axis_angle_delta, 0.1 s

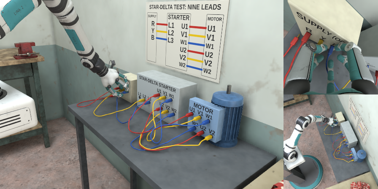R 747 205 77, 65 -17 -74, -47 -86 -21, 41, tips 0 -29 147, 28 -8 147, 16 23 146, -17 23 146, -30 -9 147. Base. Camera -56 -674 493, 69 63 -35, 68 -74 0

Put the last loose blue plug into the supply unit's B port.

position: 0.1 0.0 1.7; rotation: 0.42 0.89 -0.20 0.2; gripper: 4.1; thumb: 0.0 0.0 0.0; index: 1.9 -0.7 0.4; middle: 0.0 0.0 0.0; ring: 0.1 0.0 0.0; little: 0.2 0.0 -0.1
